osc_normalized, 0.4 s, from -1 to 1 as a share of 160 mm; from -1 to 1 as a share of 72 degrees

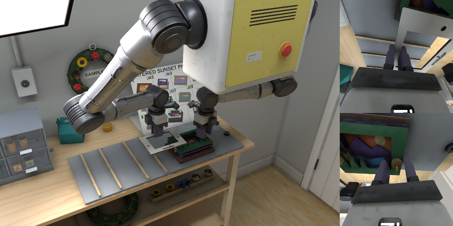R 242 -76 82, -1 0 -100, 24 -97 0, 37. L 308 121 109, 0 0 -100, -100 2 0, 13. Base. Camera -609 592 814, 74 -43 -51, -50 -87 1

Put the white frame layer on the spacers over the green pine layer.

[0.088, -0.125, 0.186, 0.000, 0.000, 0.000, 0.21, -0.010, -0.442, -0.003, 0.000, 0.000, 0.000, 1.00, 0.000, 0.000, 0.000]
